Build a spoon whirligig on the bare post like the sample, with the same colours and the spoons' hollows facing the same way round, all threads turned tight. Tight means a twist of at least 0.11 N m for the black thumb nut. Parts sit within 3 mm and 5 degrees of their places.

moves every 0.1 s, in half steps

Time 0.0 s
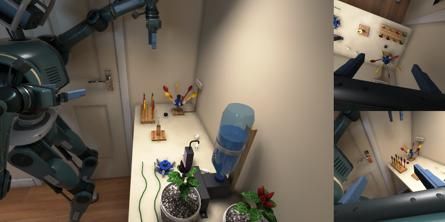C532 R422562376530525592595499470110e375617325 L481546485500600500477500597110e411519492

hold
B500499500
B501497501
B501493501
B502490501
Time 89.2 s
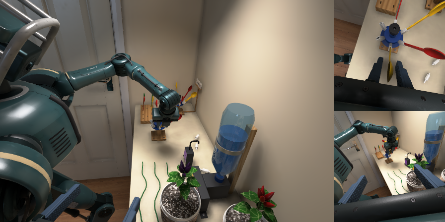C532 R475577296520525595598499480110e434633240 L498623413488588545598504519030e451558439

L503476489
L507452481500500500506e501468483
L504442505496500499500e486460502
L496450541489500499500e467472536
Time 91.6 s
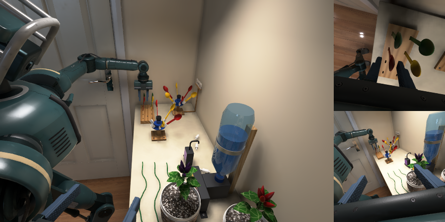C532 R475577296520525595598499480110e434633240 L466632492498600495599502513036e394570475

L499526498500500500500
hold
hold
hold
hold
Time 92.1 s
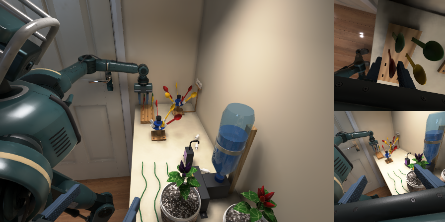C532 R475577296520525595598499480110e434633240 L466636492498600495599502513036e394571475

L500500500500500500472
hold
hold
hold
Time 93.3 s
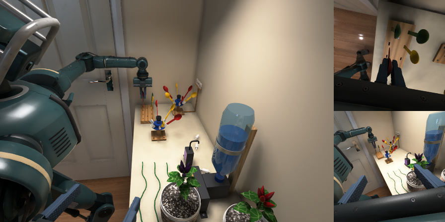C532 R475577296520525595598499480110e434633240 L466623487500600499600500508009e392567475

L506462412522532491500
L507468403524536490500
L509468403524536490500
L508472401524536490500
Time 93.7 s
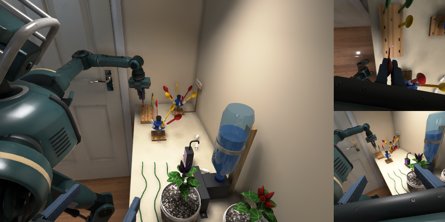C532 R475577296520525595598499480110e434633240 L468615467510598516598493481009e389565475

L510478398525536492500e526478496
L510484394526536490500e540476494
L510490394526536490500e553474489
L509498394524536490500e565474486
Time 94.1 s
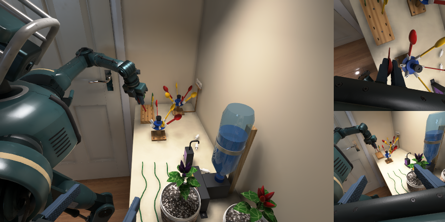C532 R475577296520525595598499480110e434633240 L469611447522593529590492457009e397560474

L509504396524536490500e579474477
L510506394524536490500e594472466
L512508400522534491500
L514518426517528495500
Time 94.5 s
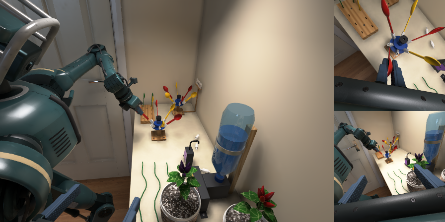C532 R475577296520525595598499480110e434633240 L472612421540583539572497431009e417554467

L516524457511518496500
L511518482505508496500
hold
hold
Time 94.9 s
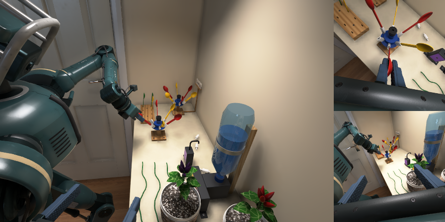C532 R475577296520525595598499480110e434633240 L474616415545580540566500425009e425555463

hold
hold
L506498505500500506500
L509500508499500511500
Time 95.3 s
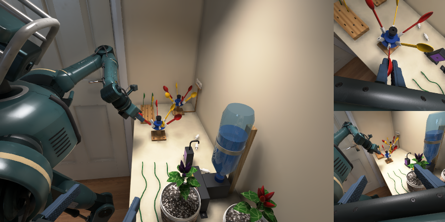C532 R475577296520525595598499480110e434633240 L474616416544581540566501425009e425555463

L509506510
L509512510
L509516510
L512518511
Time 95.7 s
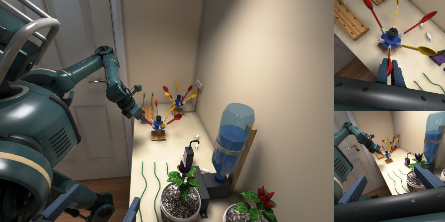C532 R475577296520525595598499480110e434633240 L476618418541582539566503425009e425556463

L512520513
L512518511
L506510506
hold
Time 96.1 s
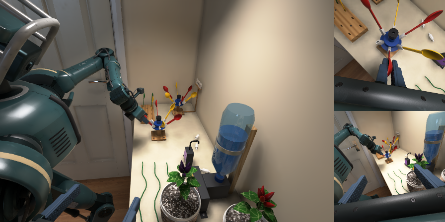C532 R475577296520525595598499480110e434633240 L479621420541582539566502425009e424558464

L503502501
hold
L504502501502496499500
L512502492502480499500
L524500484500460500500
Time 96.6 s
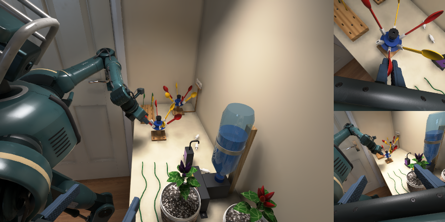C532 R475577296520525595598499480110e434633240 L479621419539582542571503430009e428558462

L541500478500438500500e584498434
L553502477502420499500e594492412
L560502483502414499500e581480405
L560502491501414497500e563478409
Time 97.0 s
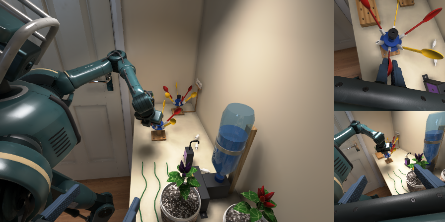C532 R475577296520525595598499480110e434633240 L488622414514582555595504469009e446556445

L550500499501430497500e543480425
L537500503501450497500e528492449
L520500502501472497500e513498475
L506500500499492498521
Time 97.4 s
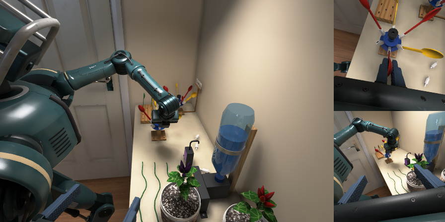C532 R475577296520525595598499480110e434633240 L498622414487582556598503518009e453554433

hold
hold
hold
hold
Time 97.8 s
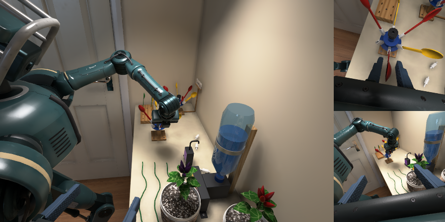C532 R475577296520525595598499480110e434633240 L498622414488582556598503517030e453554433

hold
hold
hold
L503474484
L506450473500500500506e502472479
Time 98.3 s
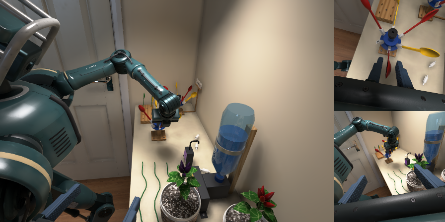C532 R475577296520525595598499480110e434633240 L498620413488582556598503517030e453553432

L499446503493500498500e480462510
L489456550485500499500e456468554
L480472584479500498500e441486584
L478486597478500497500e430498591
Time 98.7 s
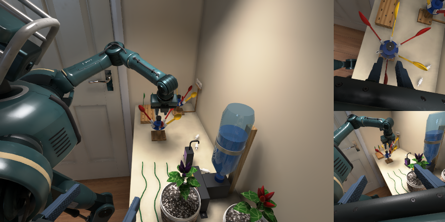C532 R475577296520525595598499480110e434633240 L496610424489588546599503517034e445547441

L478494602478500497500e425506587
L478496603478500497500e424512577
L478502602480502496500e425518568
L478506602480502496500e428520558
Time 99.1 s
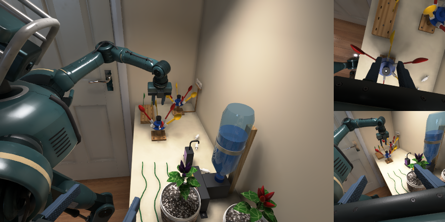C532 R475577296520525595598499480110e434633240 L491609446493595530599503515036e428549459

L476510602478500497500e432524549
L478514602478500497500e439528540
L478520602480500496500e446530534
L477524600480500496500e456530527
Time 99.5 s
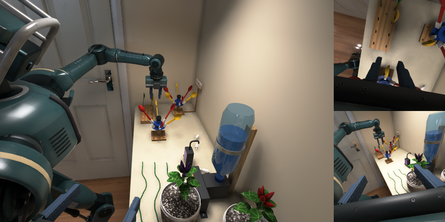C532 R475577296520525595598499480110e434633240 L486613469495599514599503515036e415555468

L476528598480502496500e464526520
L478530597480502496500
L481532592480500498500
L480540584482500497500
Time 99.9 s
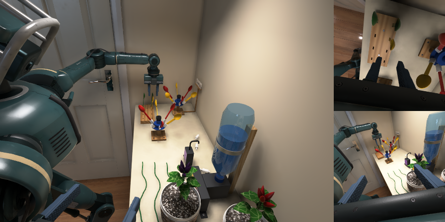C532 R475577296520525595598499480110e434633240 L481620490498600498599503514036e410561471

L487554552491502497500
L494564521497500499500
L499562503500500500500
L499552498
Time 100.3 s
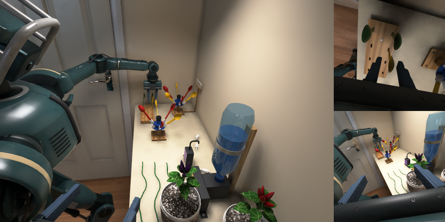C532 R475577296520525595598499480110e434633240 L480633494499600495599502513036e410568472

L499530498
L499510498
hold
hold
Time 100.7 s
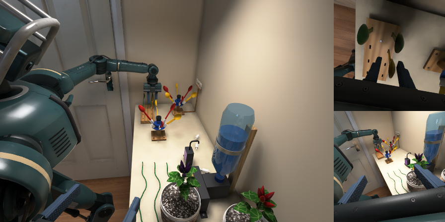C532 R475577296520525595598499480110e434633240 L480636494499600495599502513036e410570472

L500500500500500500472
hold
hold
hold
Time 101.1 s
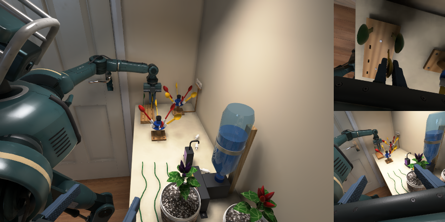C532 R475577296520525595598499480110e434633240 L480636494499600495599502513010e410570472

hold
hold
L503496501
L503476501500500500497e501482497
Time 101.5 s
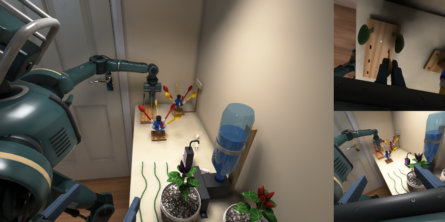C532 R475577296520525595598499480110e434633240 L480635494498600495599503513009e410569472

L503452497
L501440485505506496505
L497442470511516494500
L493454446518528492500
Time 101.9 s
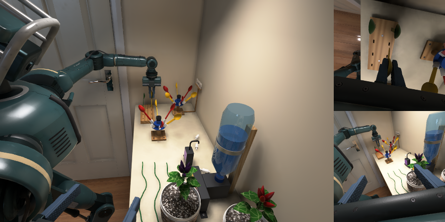C532 R475577296520525595598499480110e434633240 L479623489501600501600499505009e407564473

L492468423524538490500
L492474410528542489500
L492476408530542488500
L492474408530544488500e477486501
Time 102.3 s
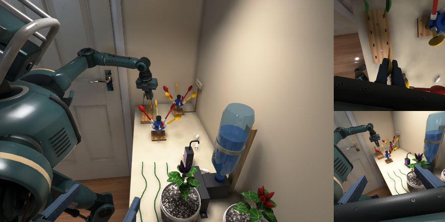C532 R475577296520525595598499480110e434633240 L478617470514597521596493473009e397562474

L494472408530544488500e489480497
L493474406528544489500
L493474406528542489500
L493472406528542489500
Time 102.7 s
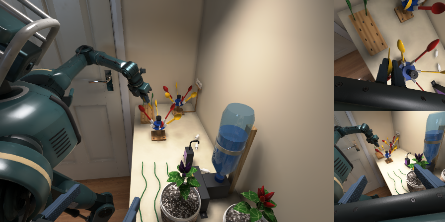C532 R475577296520525595598499480110e435633240 L476610450532588535581494442009e396558473

L495474405528542489500
L493486406522534491500
L490500402515522493500
L490514402508512498500e583466465
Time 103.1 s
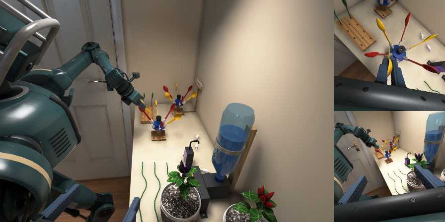C532 R475577296520525595598499480110e435633240 L474608428545580539566499425009e407553470

L492524408
L498532435
L506536465
L507522487
